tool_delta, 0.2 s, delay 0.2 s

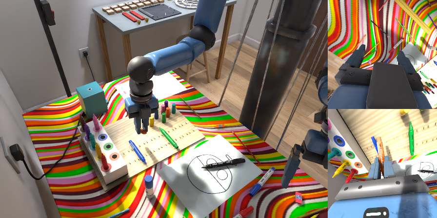R -74 594 554, -5 99 -9, 91 8 40, 14. L 314 462 256, -15 94 -31, -91 0 42, 94. Base. Camera 711, 0 67 74, 100 0 0

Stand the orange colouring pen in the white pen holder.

R501450486502465510486 L500500500 B500500500
